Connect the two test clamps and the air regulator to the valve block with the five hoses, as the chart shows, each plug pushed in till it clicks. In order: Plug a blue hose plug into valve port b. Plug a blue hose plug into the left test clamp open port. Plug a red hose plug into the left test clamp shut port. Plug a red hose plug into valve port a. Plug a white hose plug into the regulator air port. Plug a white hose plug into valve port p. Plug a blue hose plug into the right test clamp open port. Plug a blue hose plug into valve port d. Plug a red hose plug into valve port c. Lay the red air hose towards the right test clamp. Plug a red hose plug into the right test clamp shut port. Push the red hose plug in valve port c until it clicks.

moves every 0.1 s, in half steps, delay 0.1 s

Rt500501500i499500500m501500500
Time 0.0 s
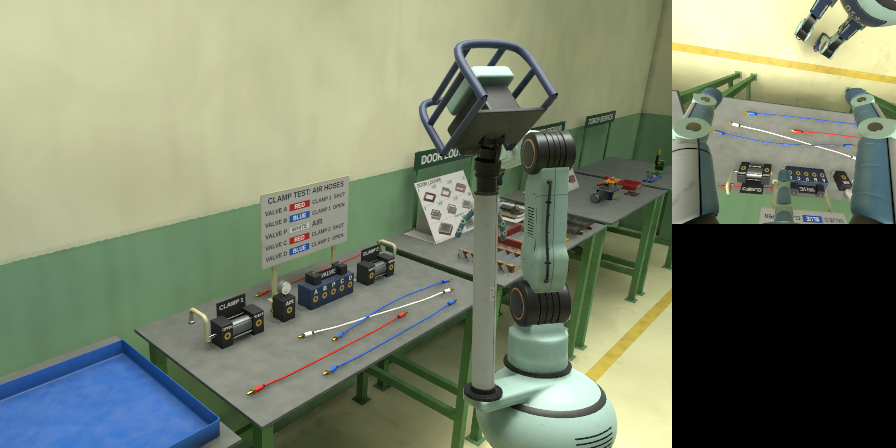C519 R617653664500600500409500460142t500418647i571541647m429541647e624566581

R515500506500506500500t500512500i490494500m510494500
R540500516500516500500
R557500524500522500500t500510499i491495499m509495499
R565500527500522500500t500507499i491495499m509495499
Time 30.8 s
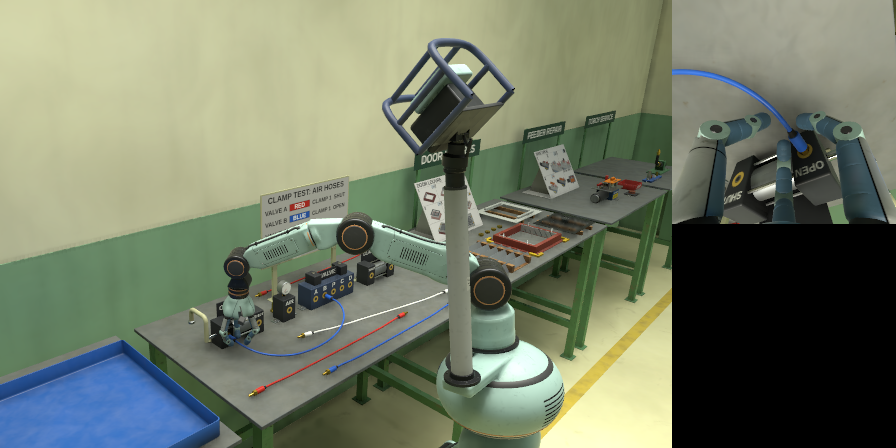C519 R430722624497600504403496526035t500473646i522513646m479512646e514631613

R512470487500490500500t500502500i499499500
R515466480500480500500
R516472474500468498500
R517478468498464498500
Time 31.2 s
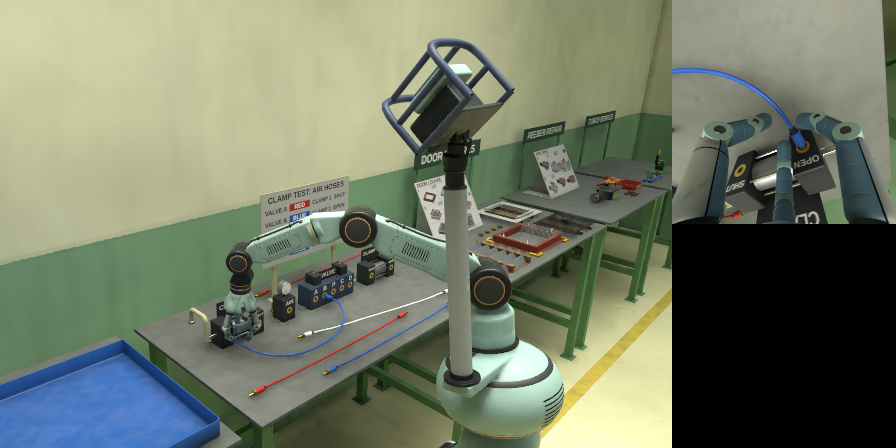C519 R433716621496600503401495513033t500476647i521512647m478513647e517623611

R517482466498464498500
R517484464500464498500
R517488462500464498500
R517492462498464498500
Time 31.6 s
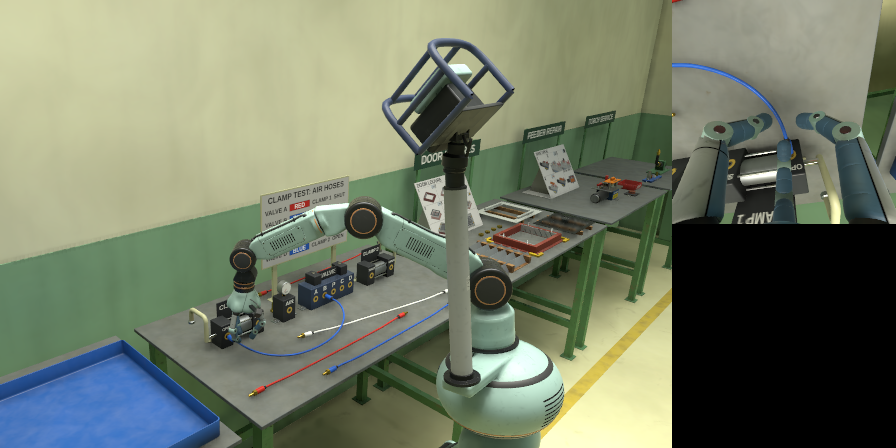C519 R437712613496600502401497485033t500476647i521512647m478513647e520616608

R517496462498466498500
R518500460500464498500
R518500460500464500500
R518502460498464500500
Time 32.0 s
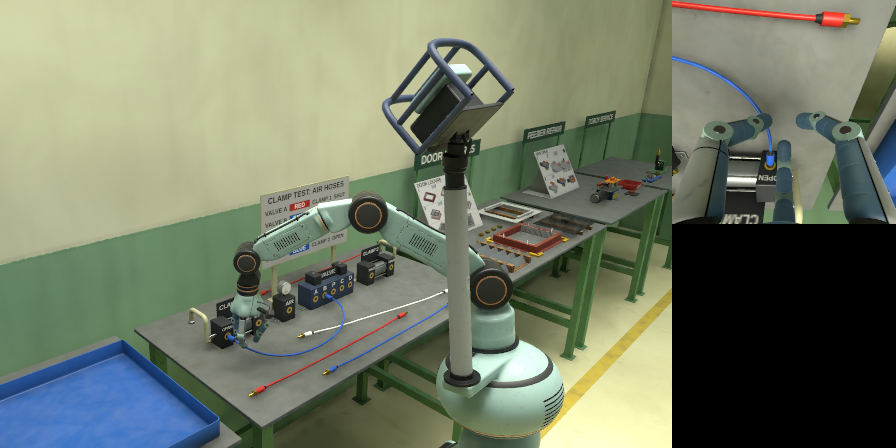C519 R440711604497600501409498459033t500476647i521512647m478513647e522611604

R519504462500466498500
R518504460500466498500
R518506460500464498500
R518508460500464498500
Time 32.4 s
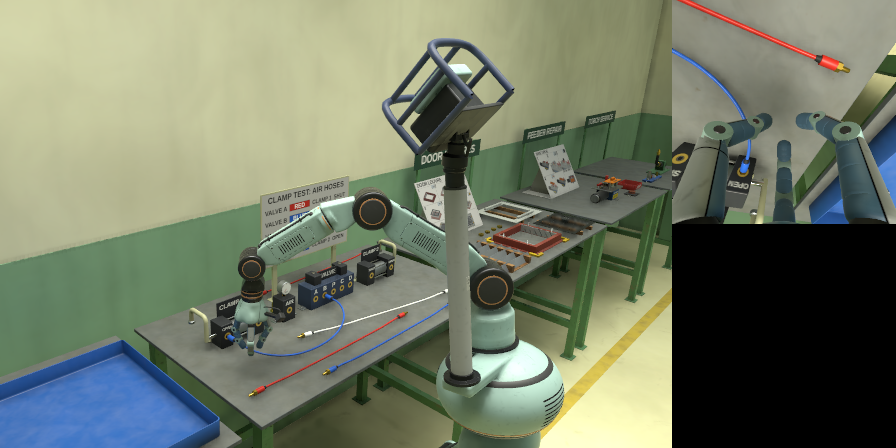C519 R445712596498600500423498436033t500476647i521512647m478513647e523609601

R518506460500464498500
R517506462500464498500
R518508460500464498500
R518510460500466498500
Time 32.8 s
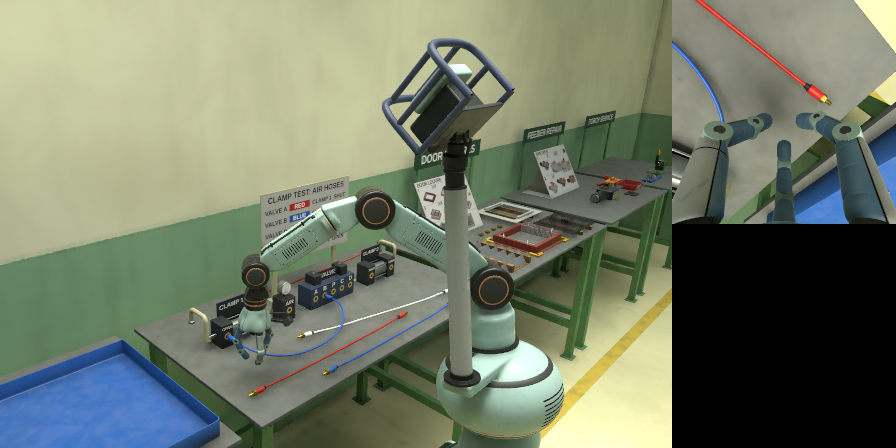C519 R449714587499600500444500417033t500476647i521512647m478513647e524607597

R518512460500466500500
R517512462500464500500
R517510466500466498500
R509506479500480498500
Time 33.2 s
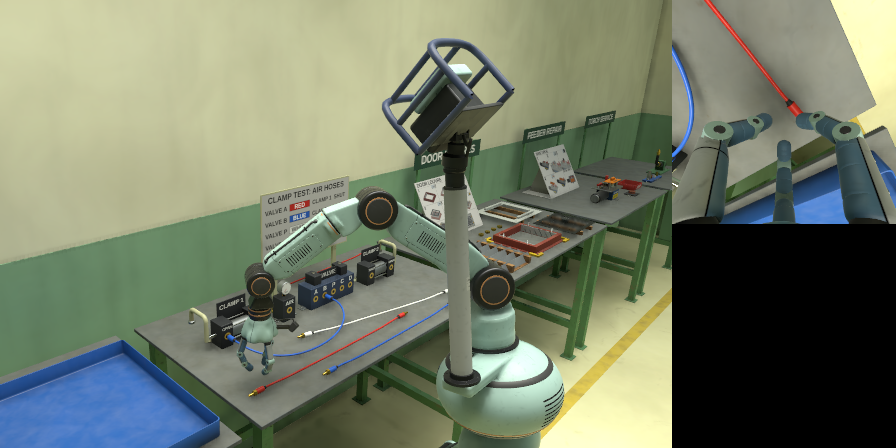C519 R453716578500600500469500405033t500476647i521512647m478513647e525607593

hold
hold
R500500500
R500504502
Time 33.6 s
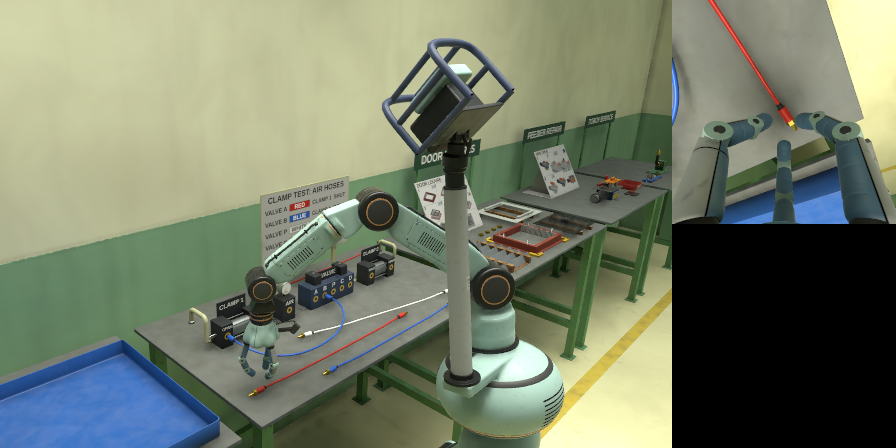C519 R454717577500600500474500403033t500476647i521512647m478513647e525607593

R502520512500498500500
R505538523500496500500
R505550523500496500500
R504554517
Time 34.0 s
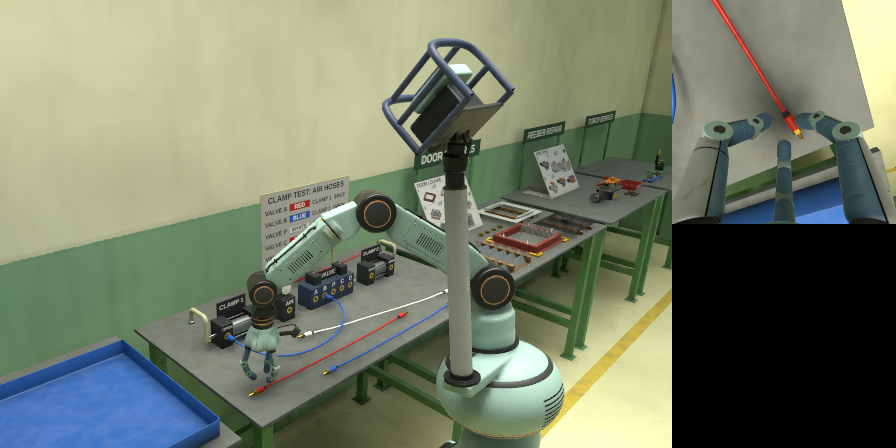C519 R454724580500600500476500403033t500476647i521512647m478513647e523610594

R501544506
R500532502
R500514502
R502508500
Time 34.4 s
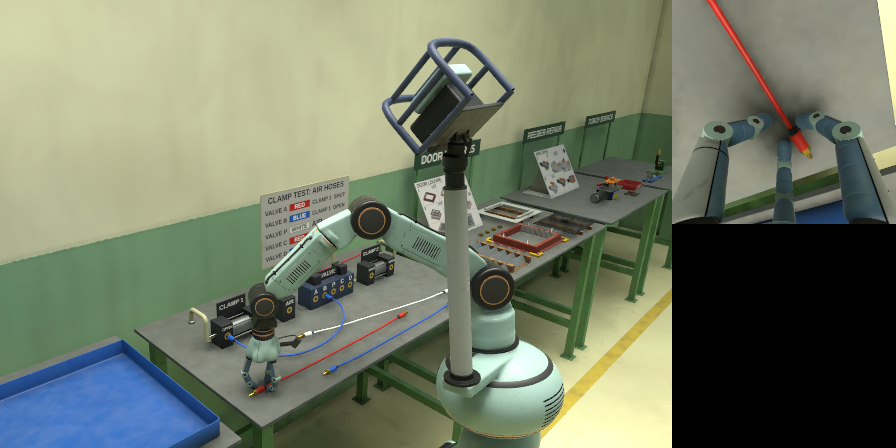C519 R454730581500600500476500403032t500476646i521512646m479513646e521613594

Rm500499500
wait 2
R502502500500498500500
R502498500i501501501
R500496502t500499501
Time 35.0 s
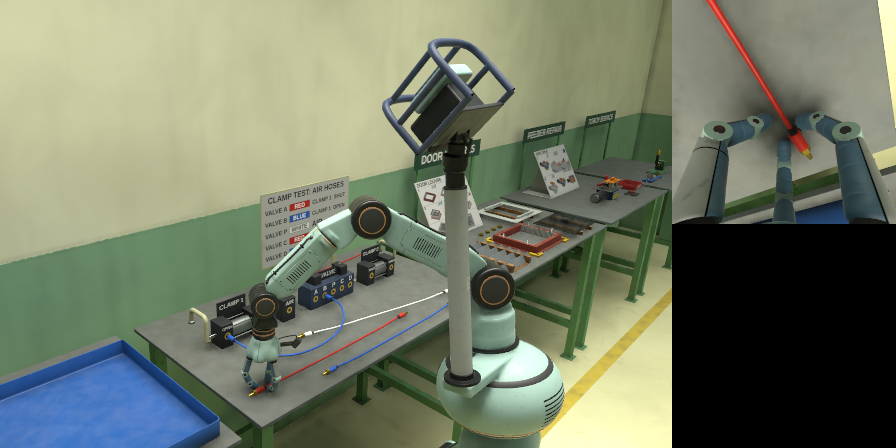C519 R455730581500600500477500403032t500476646i520512646m479512646e521613594

Rt500504500i496498500m504498500
R500500500t500505500i495497500
R500504500t500506500m504498500
R500504500t500505500i495497500m504498500
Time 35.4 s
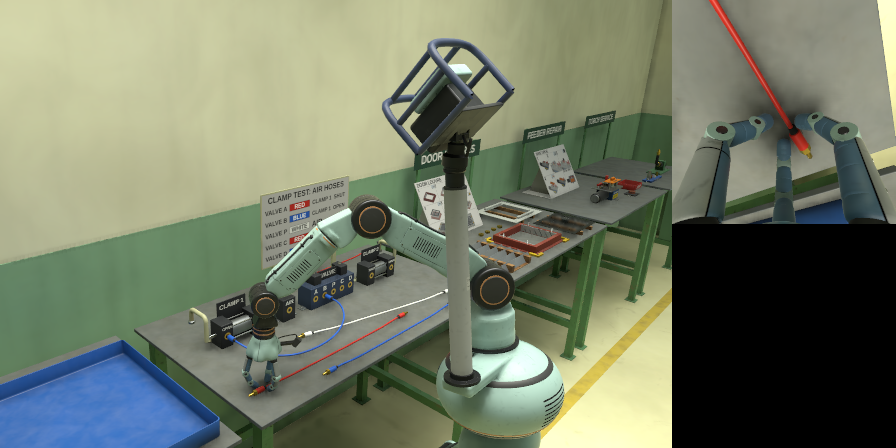C519 R455730581500600500477500403025t500480647i518510647m482510646e521613594

R500504500t500505500i495497500m504498500
Rt500505500m504498500
R500506500t500505500i496497500m504498500
Rt500505500i500500499m500500499
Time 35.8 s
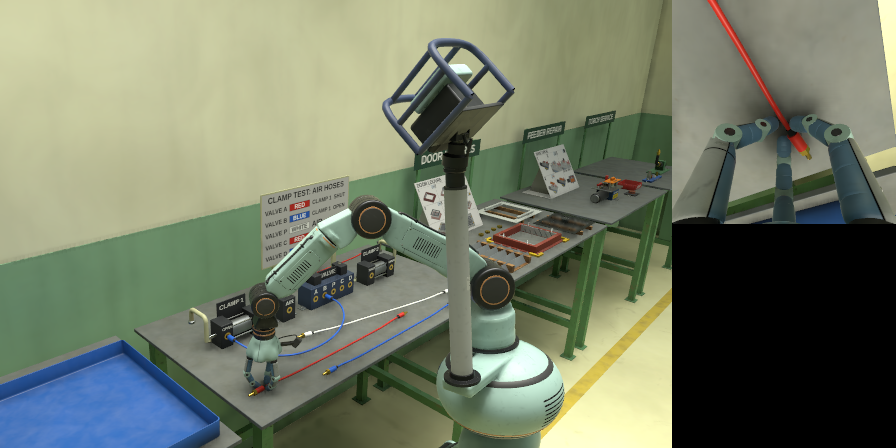C519 R455730581500600500477500403015t500486647i514508647m485508647e521613594

R500508500t500505500i500501500
Rt500505500m500501500
Rt500505500
Rt500505500m500501500
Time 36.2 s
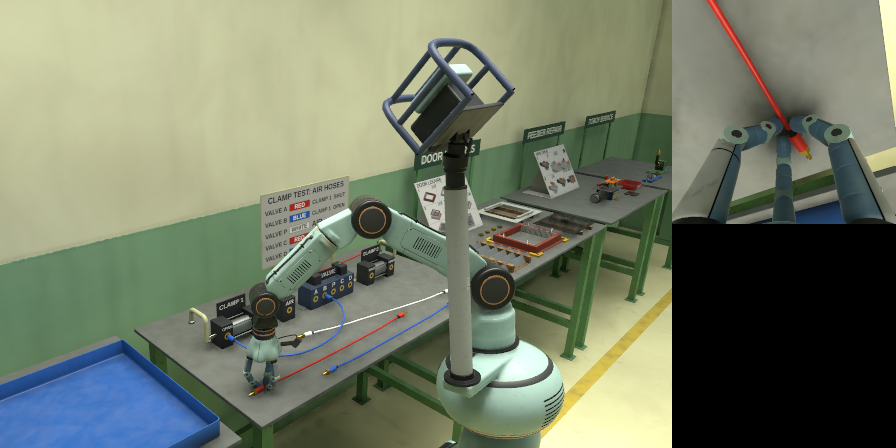C519 R454730581500600500477500403013t500491647i514509647m484509647e521613594

Rt500506500
Rt500506500
R500510498t500506499
R500510498t500509495i488491494m512493495
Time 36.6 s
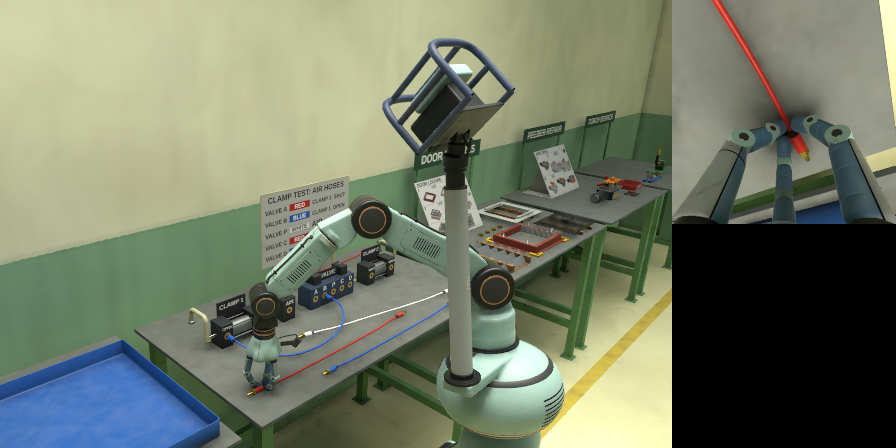C519 R454730581500600500477500403011t500496648i514510647m484509646e521613594

R500506498t500517488i478484485m522487487
R500492498500504500500t500523483i471480478m528484480
R500476500500510500500m523488483
R503460510498522500500m521489484
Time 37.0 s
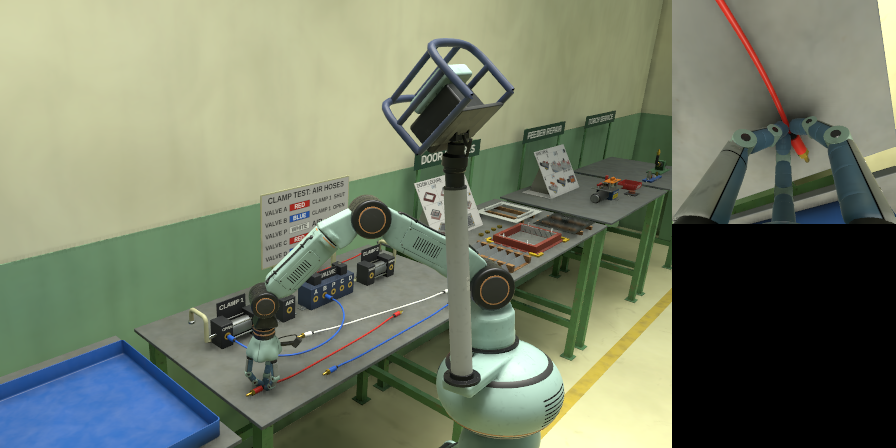C519 R454729581500600501475501403001t500497646i511509646m493503643e522611594

R505454523498532502500m520489485
R505456535498536502500
R505462539500536500500
R506470543500538500500
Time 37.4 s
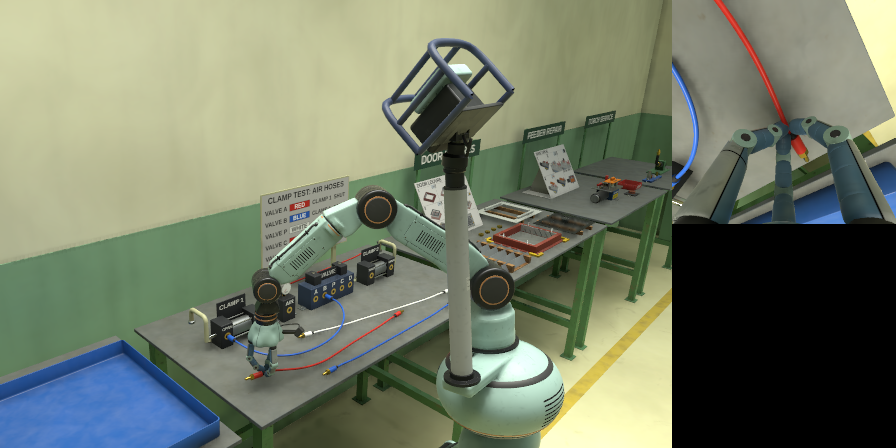C519 R455719587499600499453499412001t500497646i511509646m493503643e526605599

R507476549500538502500
R507482553500536500500
R507486553500536500500
R507492553500536502500
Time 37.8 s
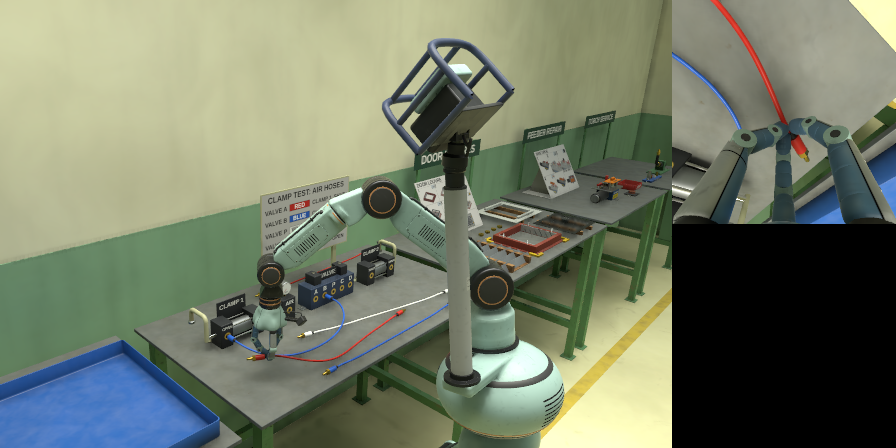C519 R457714598498600500430499429000t500498646i511509646m493503643e529601604

R508496556500536502500
R508500556500536500500
R509500554500536500500
R509500554500536502500
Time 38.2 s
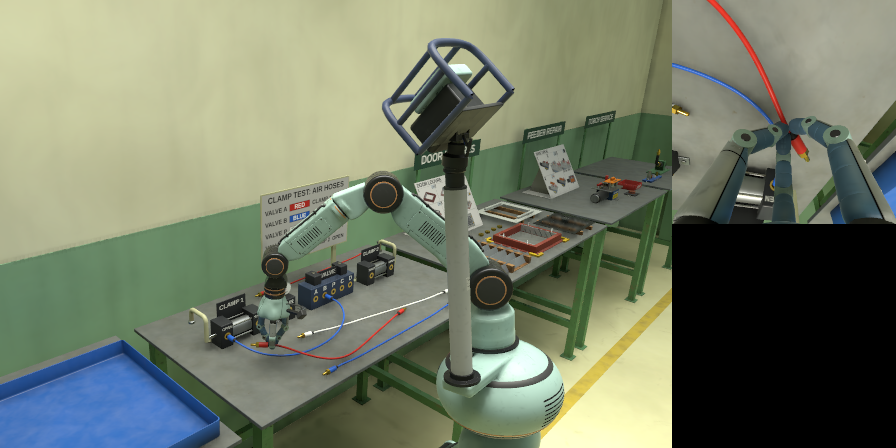C519 R458714610497600500413497451000t500498646i511509646m493503643e531600610

R507500553502536502500
R507502553502536500500
R507506553502536500500
R507512553502536502500
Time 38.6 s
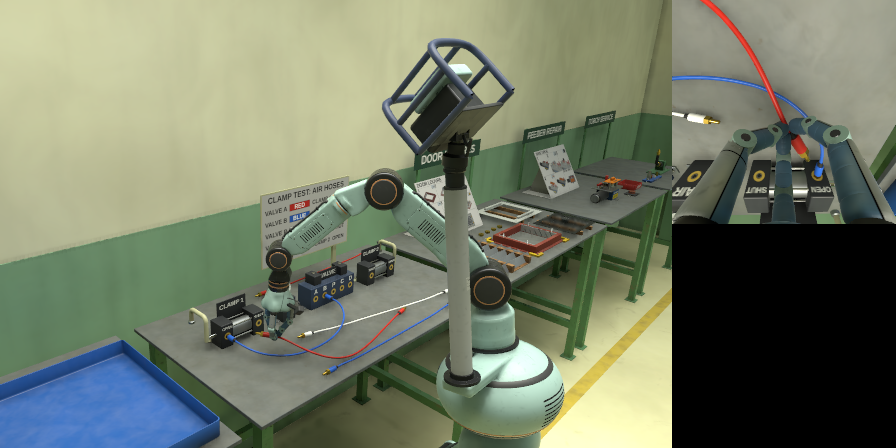C519 R460714622496600502403497477000t500498646i511508646m493503643e532600615

R507514551500536502500
R503518551500536502500
R495522548502538502500
R485522538502536500500
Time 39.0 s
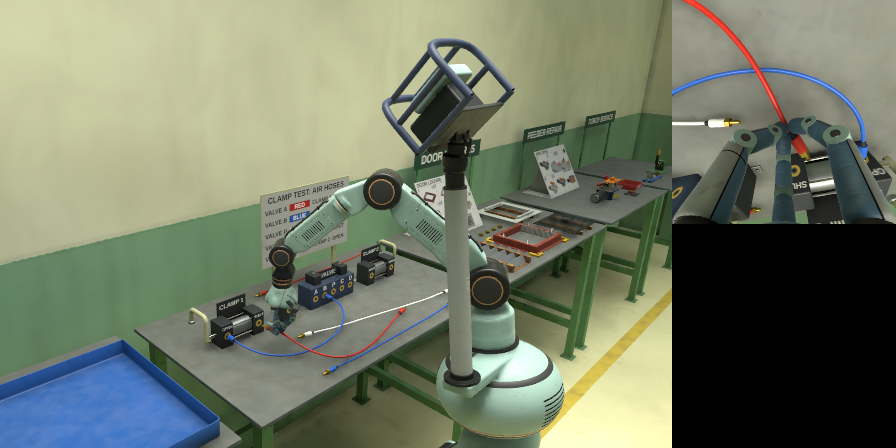C519 R461718634495600503400495505000t500498646i512508646m493504643e531602620

R480520530502534500500
R486514516502520502500
R495504503500506502500
hold
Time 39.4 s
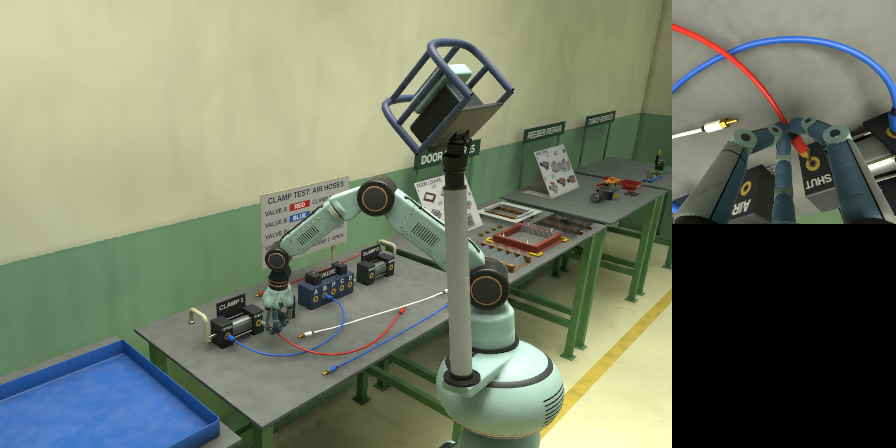C519 R457721639496600505403495525000t500498646i512508646m493504643e528606622

hold
hold
R493502509
R486506516
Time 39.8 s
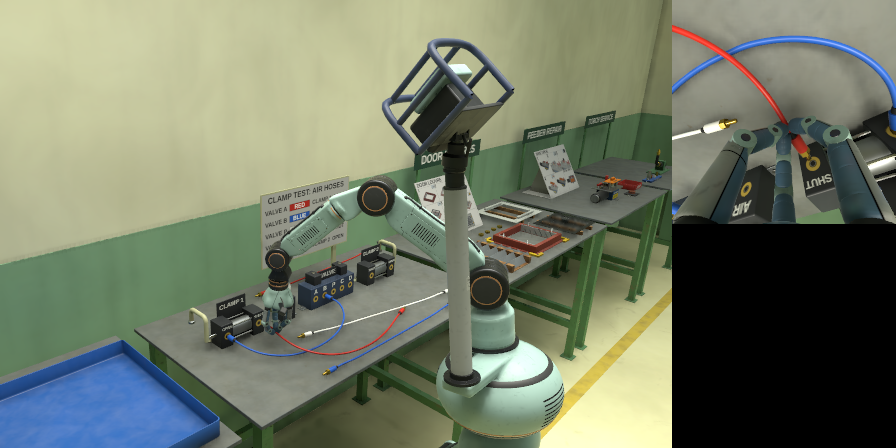C519 R457721640495600504403494525000t500498646i512508646m493504643e528607622

R488506514500500498500
R490502511
R493500509
R495502507
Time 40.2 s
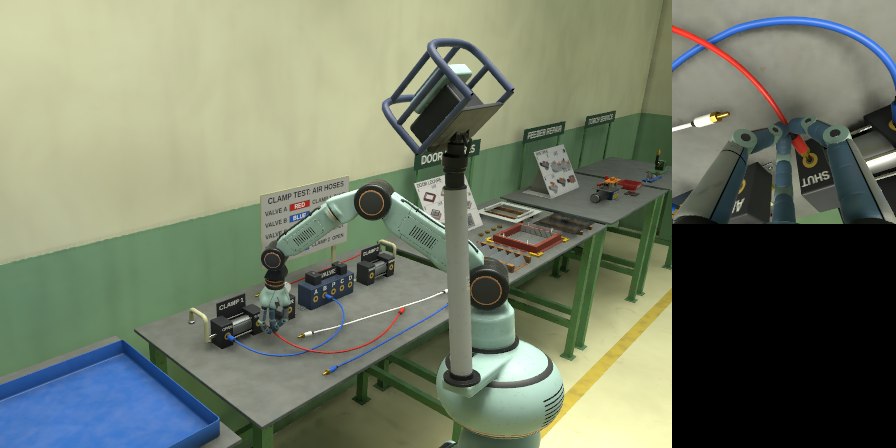C519 R455722642496600504403495525000t500498646i512508646m493504643e526610623

R493502507
R493500507
R495498505
hold
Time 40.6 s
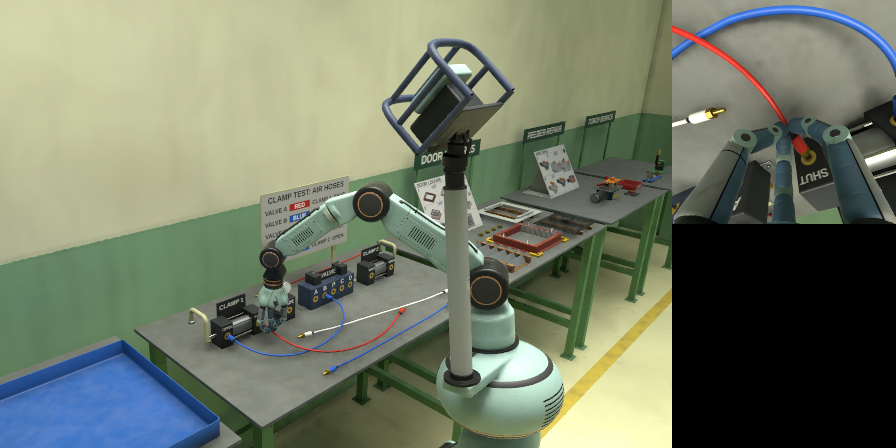C519 R453722643496600504403495525000t500498646i512508646m493504643e526611624

R498500502
hold
R498500502
R493498505
R489496509
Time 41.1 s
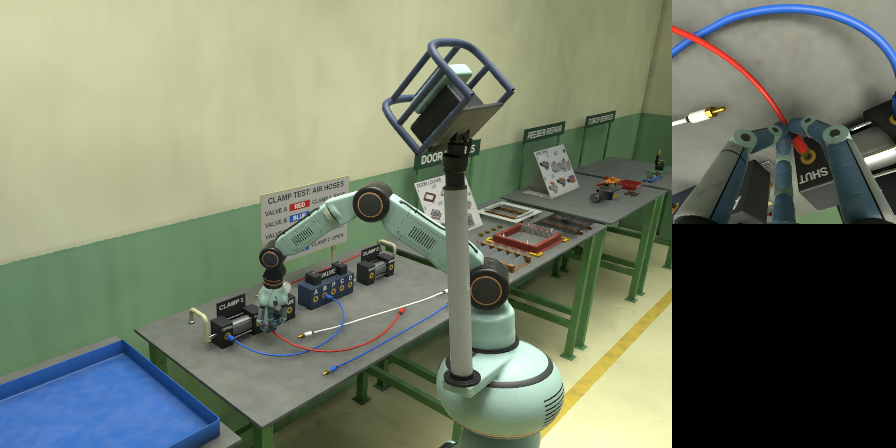C519 R453722644496600504403495525000t500497646i512508646m493503642e526612624

R488498511
R486498512
R486498512500500502500
R484500514
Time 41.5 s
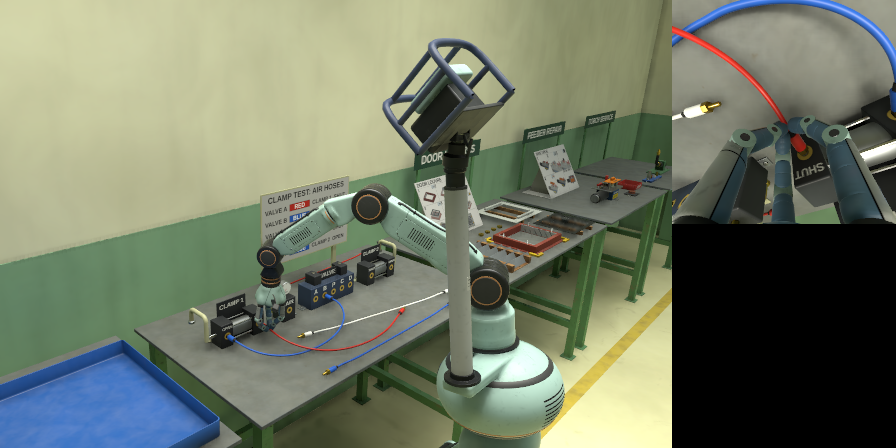C519 R451722645497600504403496525000t500496647i512506646m493502642e525613624

R484500516
R484500514
hold
R488500511
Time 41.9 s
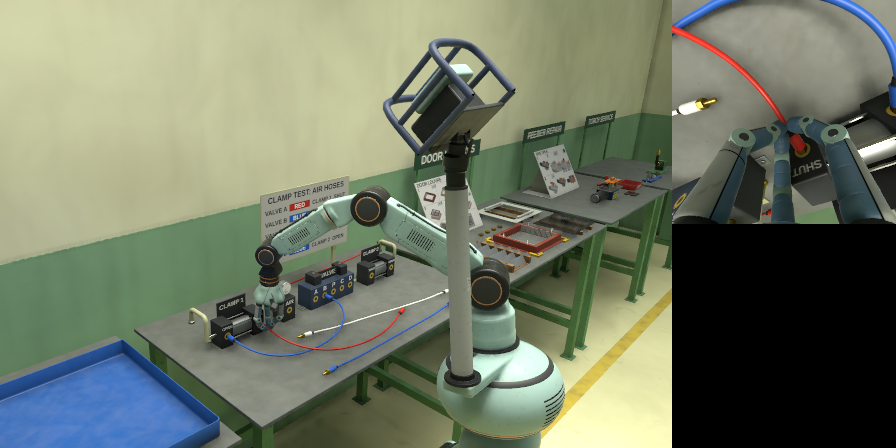C519 R450722646497600504403496525001t500495647i512505646m493501642e524615625

R495500505
R502500498
R505500497
R507500495
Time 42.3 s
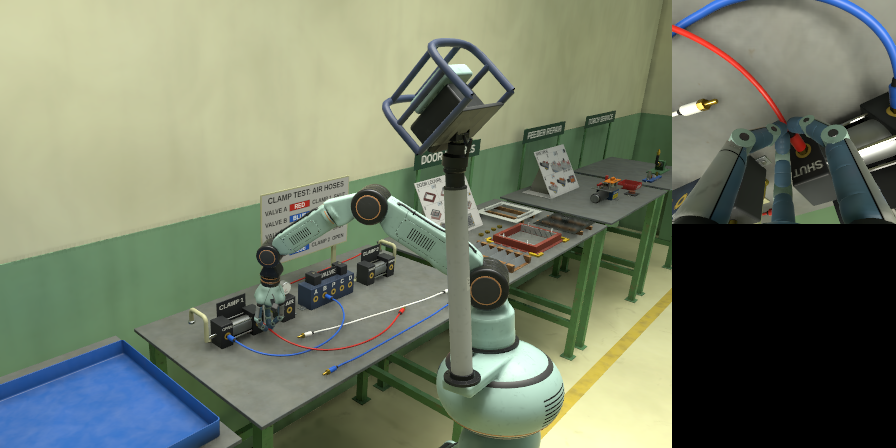C519 R451722646496600504403495525000t500496647i512506646m493502642e525613625

Rm520490485
hold
R500500498t500513490i480489486m512494491
R500500500t500494498i496498496m498502500
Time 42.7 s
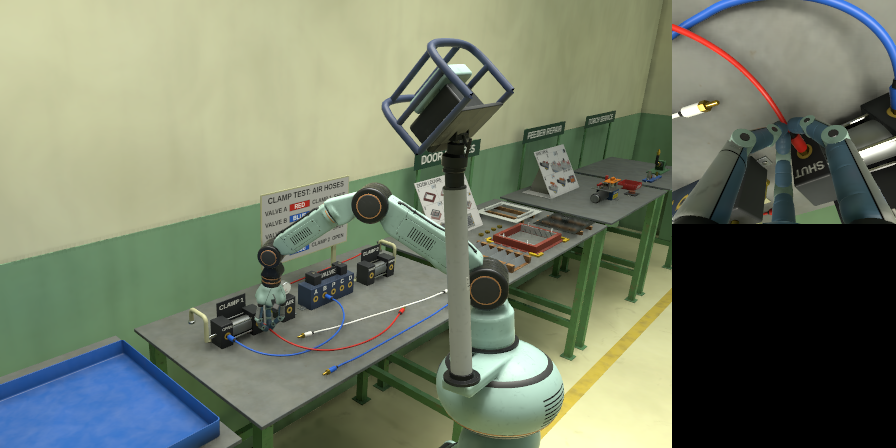C519 R451722645496600504403495525000t500496646i512507646m493503642e525613624

R500498500t500485500i508505500m487509504
Rt500480501i510506501m487509505
R500498498t500479502i509506501m488509504
Rt500490501i505503501
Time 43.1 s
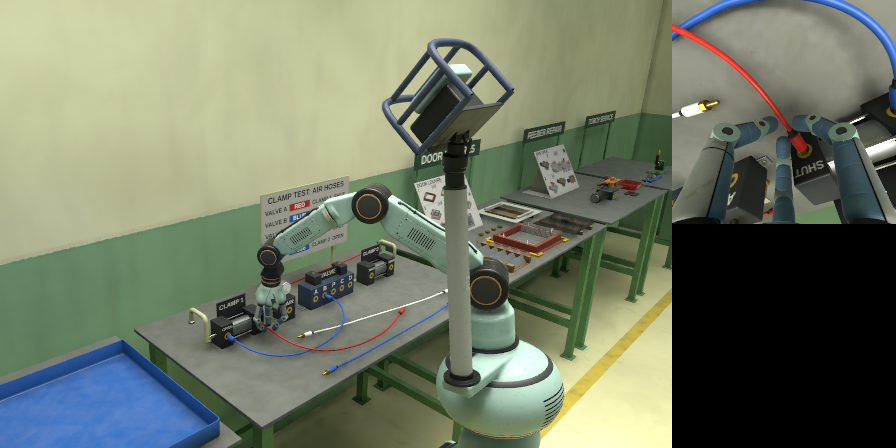C519 R451722645496600504403495525029t500477647i520512647m481511646e525613624

R502498500t500498500i501501500
R510480497500504500500t500502500m499500500
R525460495500510500500t500502500
R553454509498518498500m501500500
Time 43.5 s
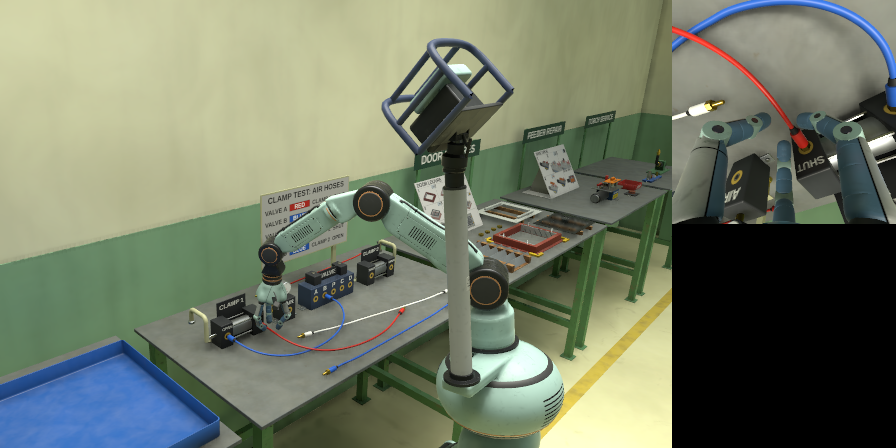C519 R454717645496600504404495528034t500475647i522513647m478512647e528608624

R577458527498526498500m501500500
R594470539498532498500
R599484544498532498500
R601496546498532498500
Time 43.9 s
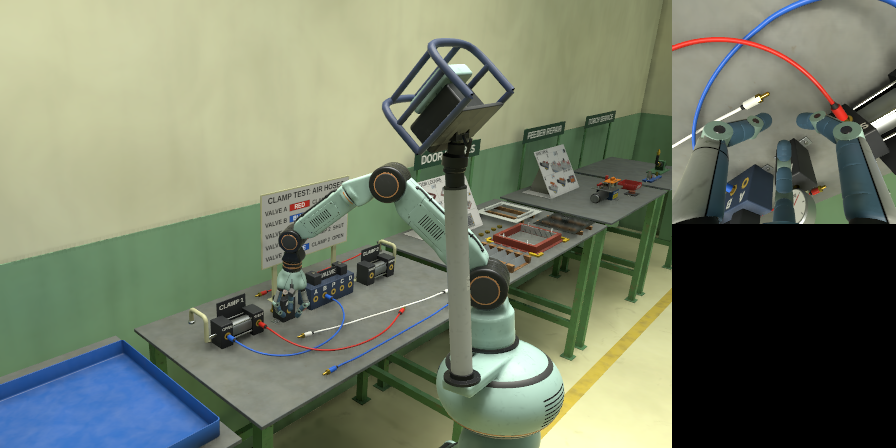C519 R473711653497600504413496549033t500475647i522513647m479512647e540595627

R601502546498532498500
R601502544498532498500
R599502544498530498500
R601504546498530498500
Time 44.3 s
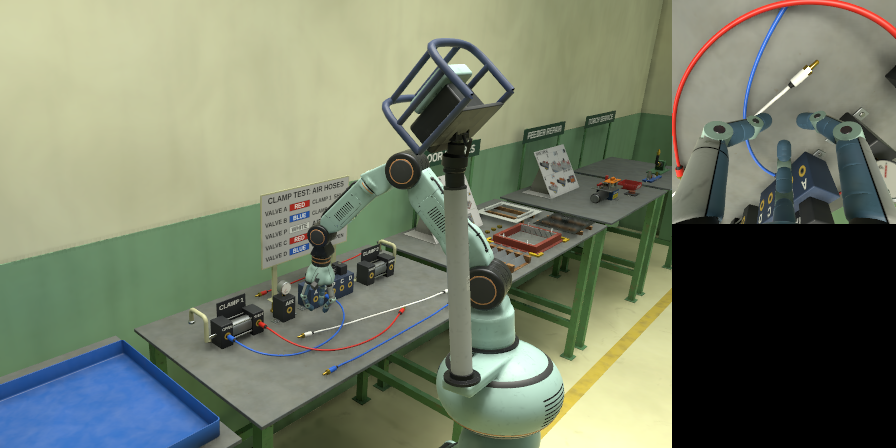C519 R496711663499600503427497568033t500475647i522513647m479512647e551588631

R599504544500532498500
R599504544500532498500
R601504544498532500500
R599504544498530500500
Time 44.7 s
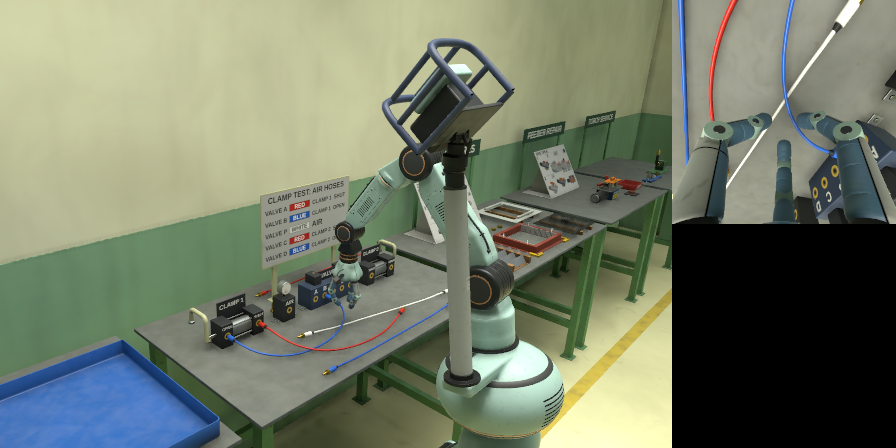C519 R518712673499600502446498584033t500475647i521513647m479512647e561583635

R599504546500530498500
R601504546500532498500
R599504544498532498500
R597510544498532498500
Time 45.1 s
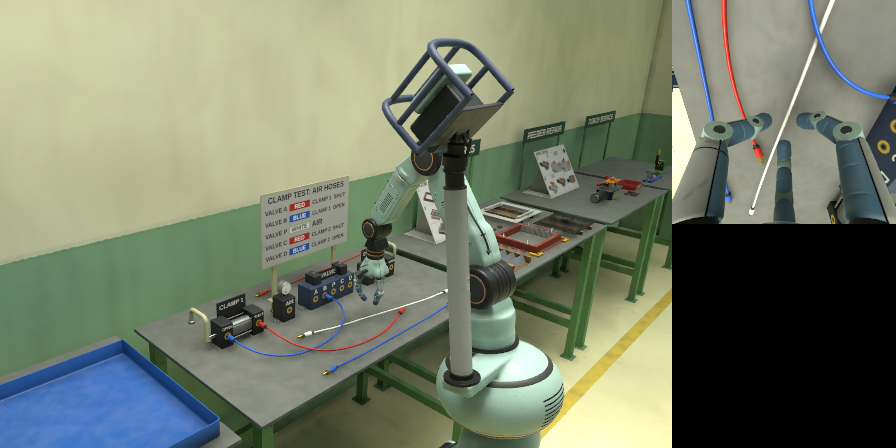C519 R540713683500600501468499595033t500475647i521513647m479512647e570581639

R593514541500530500500
R580516535500532500500
R559516526500530498500
R530510514500518498500
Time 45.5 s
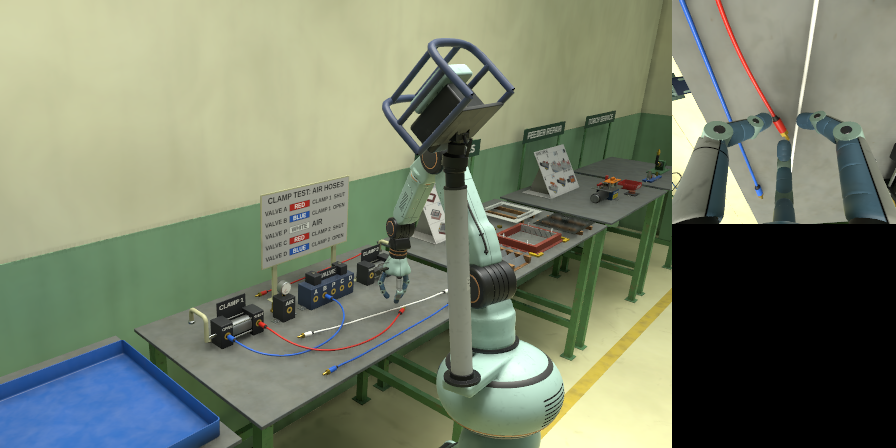C519 R557716691500600500491500600033t500475647i521513647m479512647e575582644

R508504503
hold
hold
R508518489
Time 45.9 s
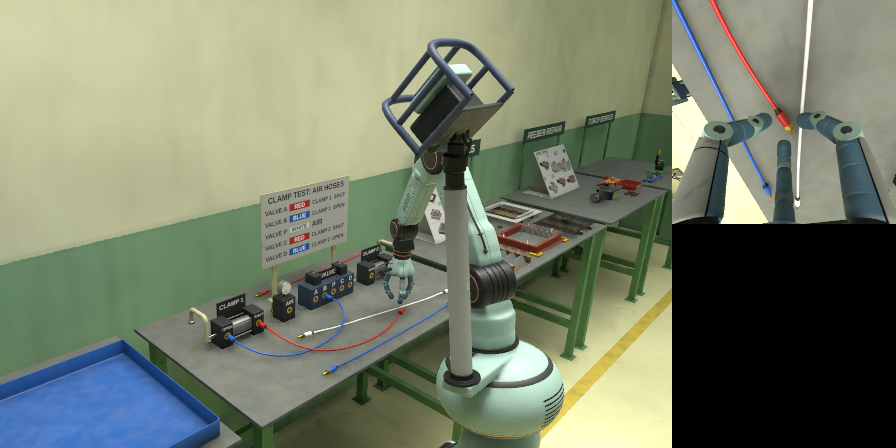C519 R558717691500600500493500600033t500475647i521513647m479512647e576582645

R513538478500498500500
R511550479
R508554485
R505544493
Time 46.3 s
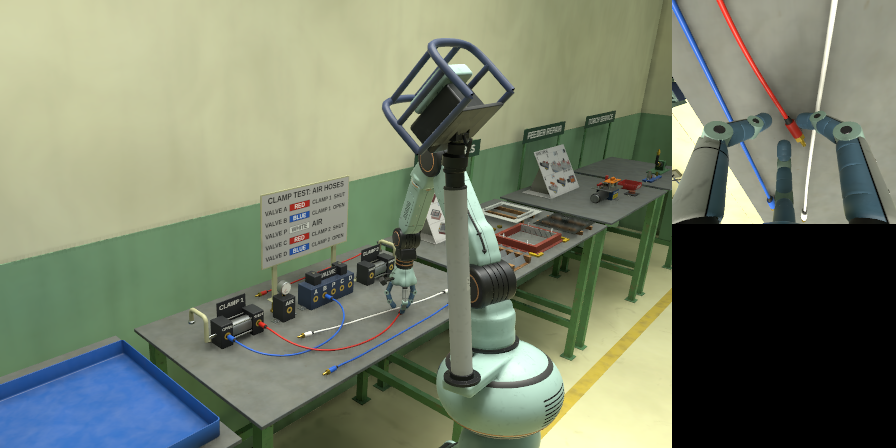C519 R561727687500600500492500600033t500475647i521513647m479512647e573586650

R500532498
R500516500
R500508500
hold
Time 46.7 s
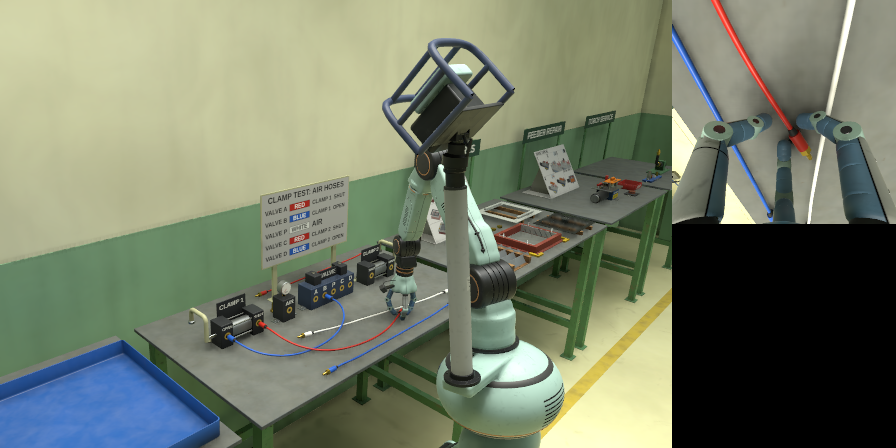C519 R561730687500600500493500600032t500476646i521513646m479512646e572588652

Ri500499500m499500500
hold
R500502500500498500500
R500496500
R500494500
Rt500505500i496498500m503498500
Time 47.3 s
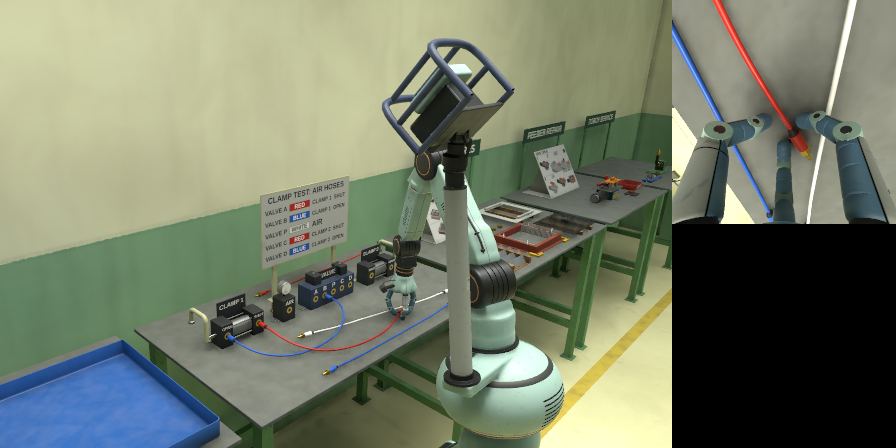C519 R561730687500600500492500600033t500476647i521512646m479512646e572588652

R500502500m504498500
R500504500t500505500i496498500
R500504500t500505500i496498500m504498500
Rt500505500i496498500m504498500
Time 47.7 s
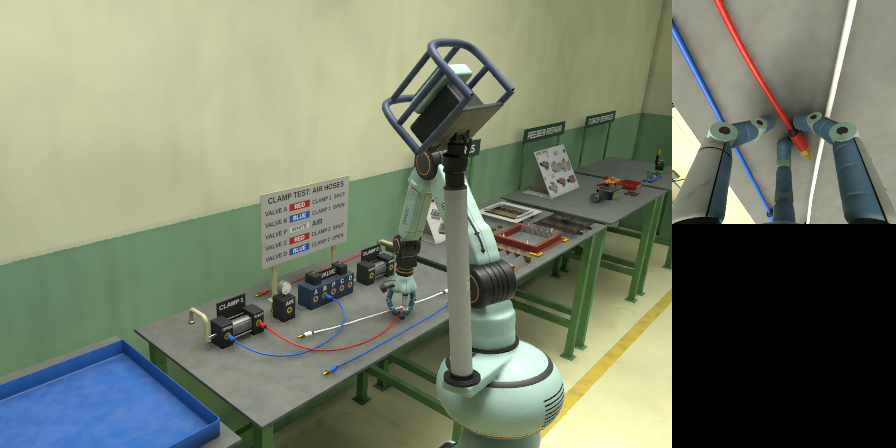C519 R561730687500600500492500600024t500481647i518510646m482510646e572588652

R500502502t500505500i496498500m504498500
R500504502t500505500i496498500m504498500
Rt500505500i496498500m504498500
R500506500t500505500i500501500m501500500
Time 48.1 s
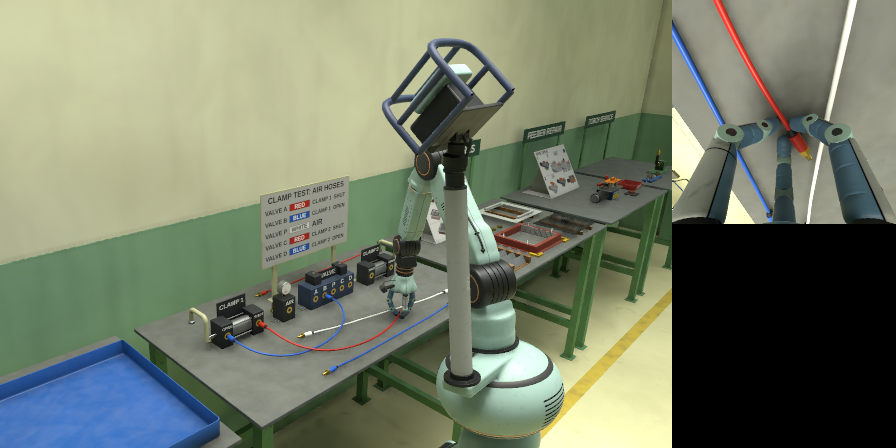C519 R561730687500600500492500600014t500487647i514508647m486508647e572588652

Rt500505500i500501500m500501500
Rt500505500m500501500
Rt500505500
Rt500505500
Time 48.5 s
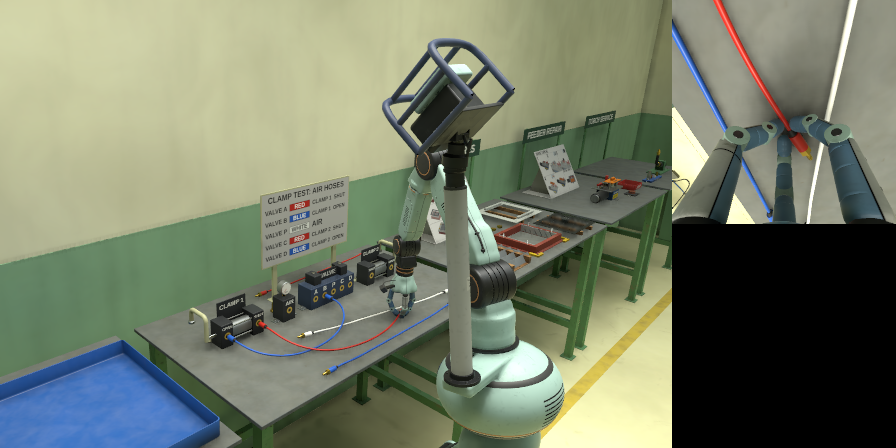C519 R561730686500600500492500600011t500492647i514509647m486509647e572588652

Rt500506500
Rt500506500
Rt500506497i493494497m507495497
R499504504t500514491i481487489m519489489
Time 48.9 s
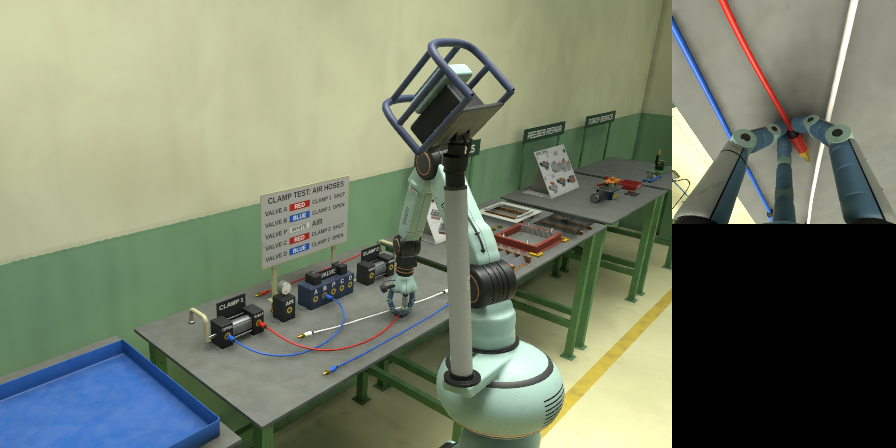C519 R561730686500600500492500600009t500497648i514511647m486509647e572588652

R499490504500496500500t500521484i472481479m528484480
R498472502500488500500t500523484i471481478m525486481
R482452498502476500500
R465442493502466498500
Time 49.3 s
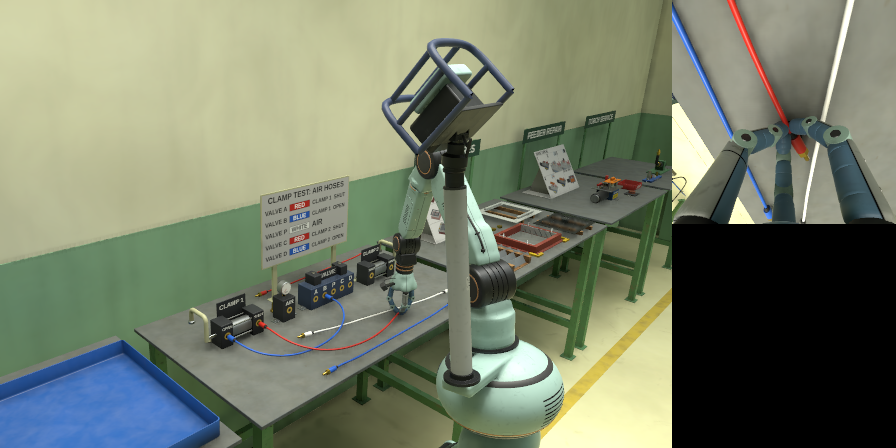C519 R560726687500600500485500599001t500498646i511509646m493504643e574585648

R448448493502462498500
R436460493502462500500
R426472492500462500500
R423482489500462500500
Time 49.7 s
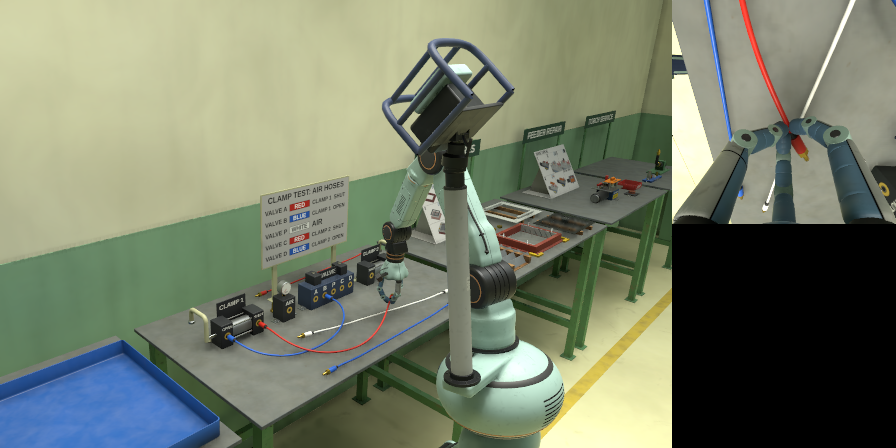C519 R548715685500600502457498590001t500498646i511509646m493504643e571581640

R423492489502462500500
R423496489502462500500
R421500489502462500500
R421504489502462502500
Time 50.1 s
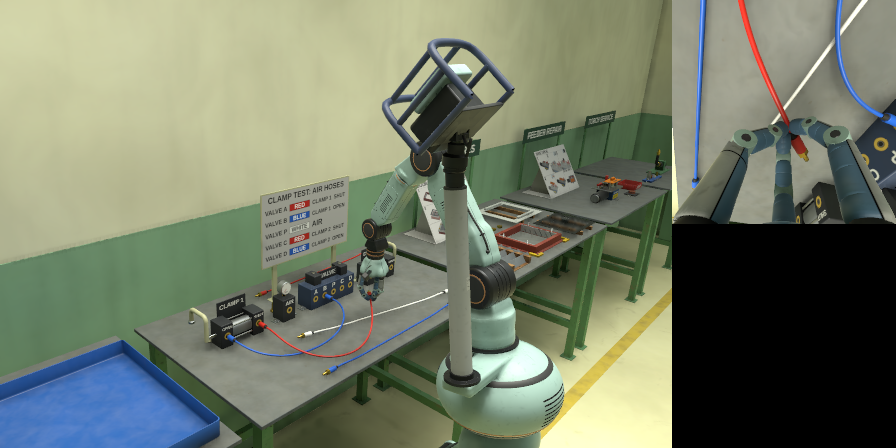C519 R531713683500600503433498574001t500497646i511509646m493503643e565583639

R418506491502460502500
R420510491502460502500
R424518496502462502500
R429526502502462502500
